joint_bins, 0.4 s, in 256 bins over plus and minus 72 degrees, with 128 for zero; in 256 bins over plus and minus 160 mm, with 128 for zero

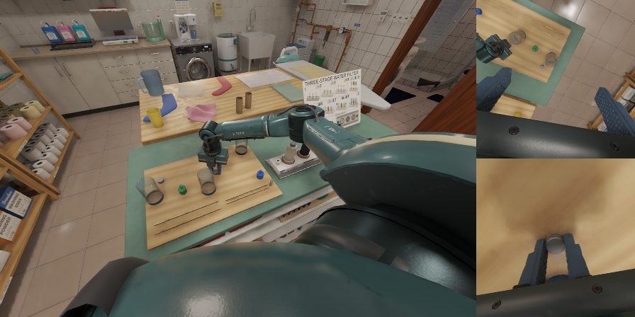R joints 70 37 -91 77 -103 73 85, 521 -219 23, 1 1 -100, -68 -73 -1, 23. L joints 150 3 -120 57 151 -107 47, 416 28 569, 0 0 -100, 0 100 0, 110. Torso joints 495. Base. Head -34 46. Camera 96 -46 564, 57 -39 -72, -57 -82 0

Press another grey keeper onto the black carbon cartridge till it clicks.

133 134 130 135 131 134 128 27 128 128 128 128 128 128 128 255 128 128 128 128 128 128
